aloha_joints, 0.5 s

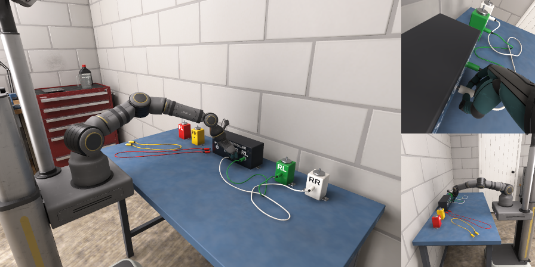R joints -18 70 -59 68 46 44 75, 634 -183 35, 42 21 -88, -11 -96 -27, 2, tips 12 28 90, 15 48 91, 6 38 53. Torso joints 510. Base. Camera -121 -855 526, 60 72 -34, 76 -65 -2
[-0.316, 1.216, -1.035, 1.195, 0.801, 0.768, 1.302, 0.03, 0.012, 0.028, 0.090, 0.015, 0.048, 0.091, 0.006, 0.038, 0.053, 0.510, 0.000, 0.000, 0.000]

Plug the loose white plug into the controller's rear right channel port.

[-0.269, 1.322, -1.098, 0.972, 0.755, 0.944, 1.537, 0.00, 0.018, 0.051, 0.075, 0.021, 0.027, 0.075, 0.006, 0.038, 0.053, 0.510, 0.000, 0.000, 0.000]
